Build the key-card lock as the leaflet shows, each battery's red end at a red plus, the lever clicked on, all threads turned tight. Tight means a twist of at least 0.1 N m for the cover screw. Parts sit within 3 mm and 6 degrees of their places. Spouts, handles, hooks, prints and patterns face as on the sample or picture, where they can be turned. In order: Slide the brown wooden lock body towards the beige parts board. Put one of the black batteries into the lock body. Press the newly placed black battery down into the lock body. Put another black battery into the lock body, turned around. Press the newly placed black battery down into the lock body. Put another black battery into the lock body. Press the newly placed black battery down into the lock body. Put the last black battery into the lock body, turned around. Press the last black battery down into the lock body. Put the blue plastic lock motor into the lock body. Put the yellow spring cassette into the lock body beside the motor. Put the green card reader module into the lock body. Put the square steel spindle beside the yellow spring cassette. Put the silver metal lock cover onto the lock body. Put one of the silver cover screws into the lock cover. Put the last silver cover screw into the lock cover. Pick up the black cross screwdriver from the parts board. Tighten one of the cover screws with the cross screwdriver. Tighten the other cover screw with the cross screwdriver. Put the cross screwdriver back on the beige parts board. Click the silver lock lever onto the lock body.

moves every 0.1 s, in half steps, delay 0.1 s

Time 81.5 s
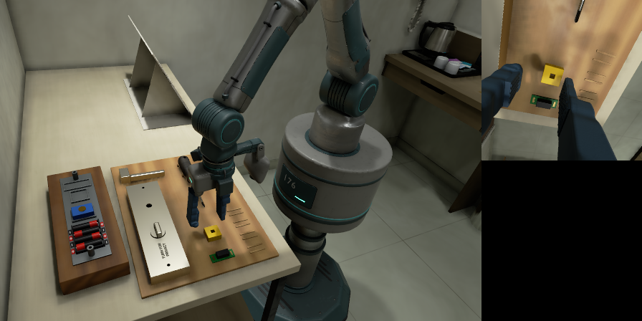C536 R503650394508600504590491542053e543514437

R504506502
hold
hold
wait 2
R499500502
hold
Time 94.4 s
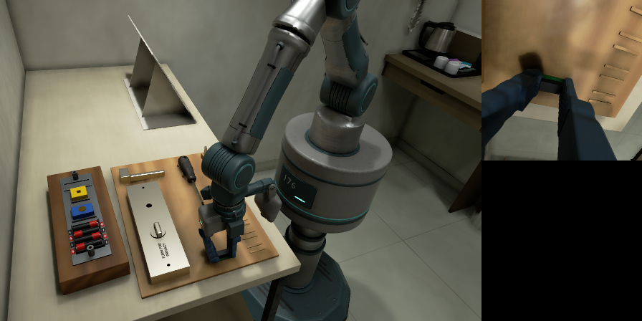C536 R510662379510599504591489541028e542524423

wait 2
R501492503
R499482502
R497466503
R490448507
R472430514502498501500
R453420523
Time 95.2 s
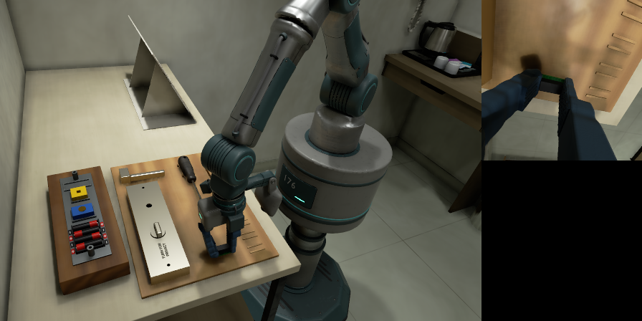C536 R510658379510599504591489541028e543521426

R426426532504498500500
R407440541504498500500
R390460548506498501500
R379476552
R375490554505498503500
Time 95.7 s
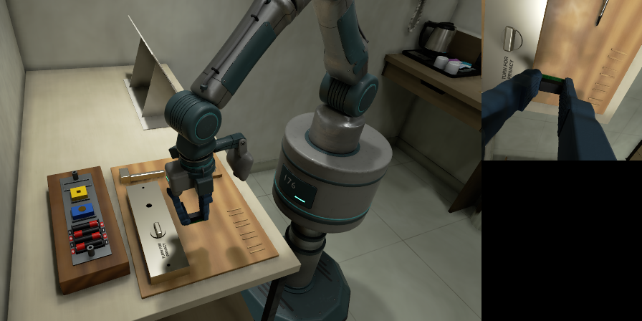C536 R490640387510599507590488542028e539518434

R375496554505498503500
R375498553505498503500
R376498554505498503500
R376498553505498503500
R376500553505498503500
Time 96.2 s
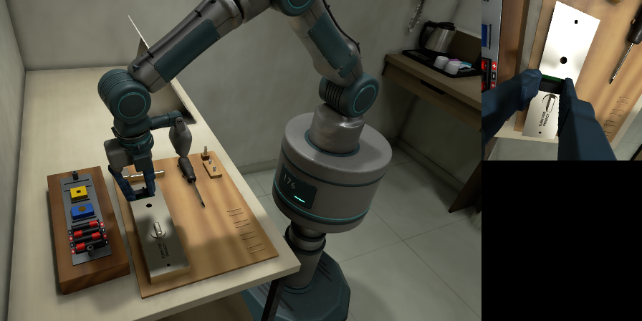C536 R458639400510599511589486543028e522529438

R376504552505498503500
R378510551505498503500
R390520545505498503500
R409528539
R434534527504498502500
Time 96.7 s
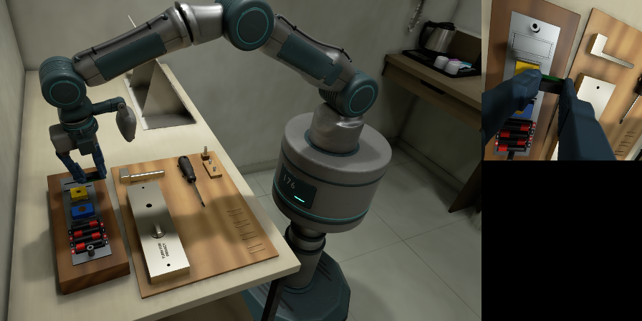C536 R426641413509598516588485544028e504550441

R460532517
R481524506
R495512502501500503500
R503504499
hold
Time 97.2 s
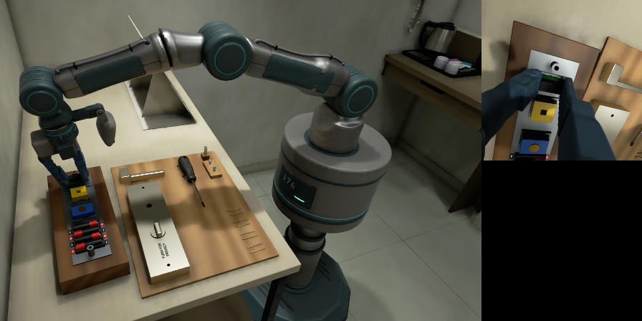C536 R416648417509598517588484545028e497565442

hold
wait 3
R507496499
hold
hold
hold
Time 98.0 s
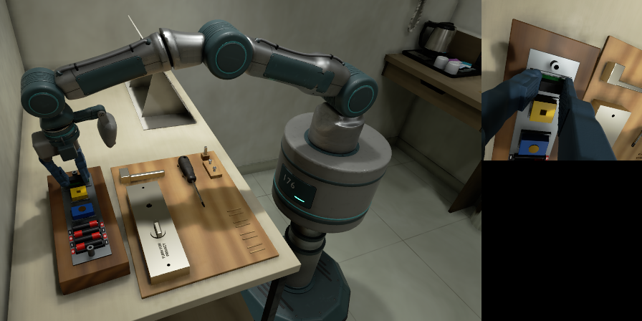C536 R416648417508598517588485545028e497565442

R504500500
R504502500
R504502500502502501500
R504502500
R504502497500500500500
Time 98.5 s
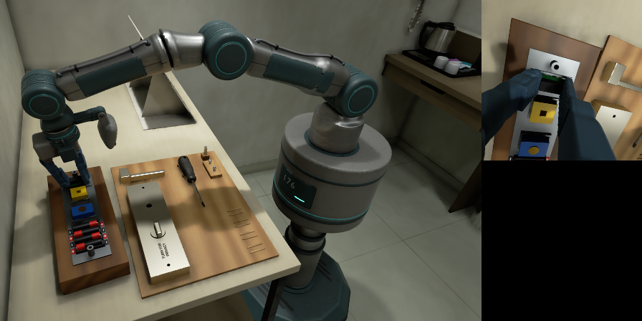C536 R416649417508598518589485544028e497565442

R505500496
R504500497497500501500
R503500499496500500500
R504502500489500499500
R504504502483500498500
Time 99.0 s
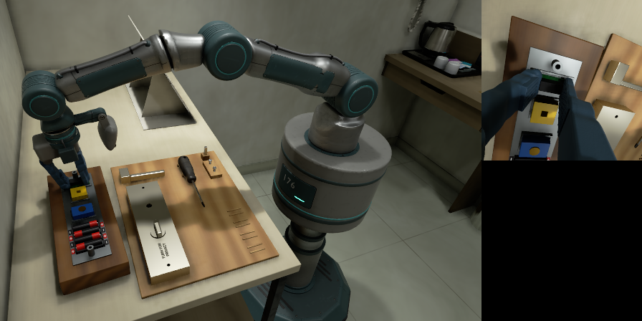C536 R416650416509598516588485544028e497565442

R504504502483500498500
R504504502487500500500
hold
hold
hold
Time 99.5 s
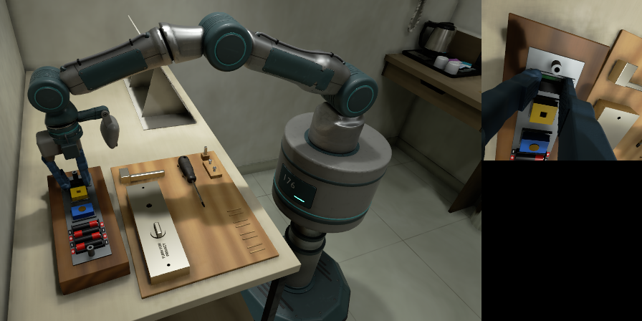C536 R416652416509599505588489545028e496562446

R504498500500500500510
R504496500
R506496501
R505496503
R505492503
R504484502
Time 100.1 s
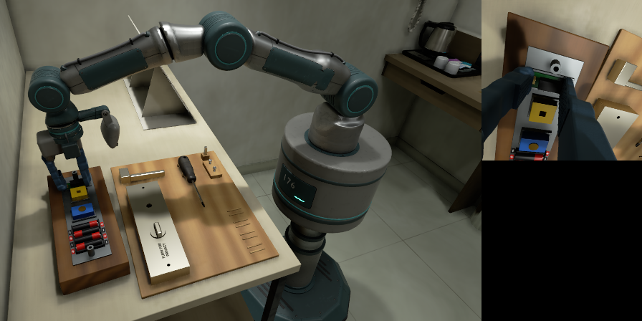C536 R417651416510599505588489545039e497561446

R507470504
R512460506
R529454517
R547456531499500502500
R572462548498502504500
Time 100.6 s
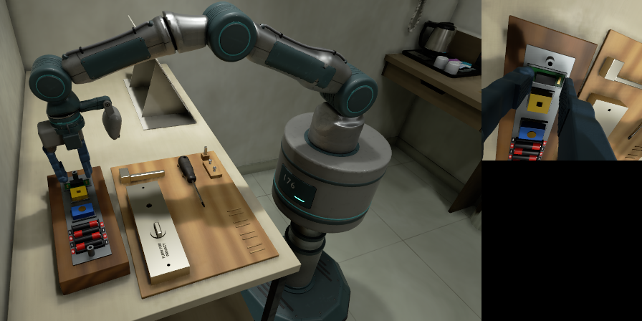C536 R419645418510599505588489545039e499554447

R592472562498502504500
R605482571498502504500
R611492573
R613496574499502502500
R612498575499502502500
